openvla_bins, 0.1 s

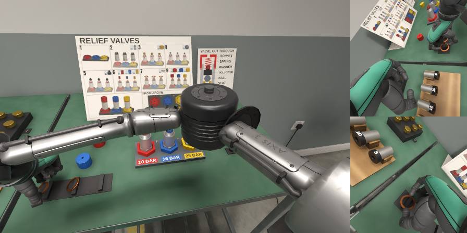R -319 178 406, 0 84 54, -45 -48 75, 19, tips 17 23 107, 17 69 108, 7 45 66, -10 42 59, -22 41 53. L -518 70 314, -5 78 63, -61 47 -63, 13, tips 17 -27 107, 17 -67 108, 6 -43 74, -10 -41 66, -22 -40 59. Base. Head -22 31. Camera 432, 6 -78 -63

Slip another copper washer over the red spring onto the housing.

136 121 128 126 122 131 11 128 128 128 128 128 128 128 128 128 128 128 128 128 128 128 128 128 128 128 128 128 35 128 128 128 128 128 128 128 128 128 128 128 128 128 128 128 128 128 128 128 128
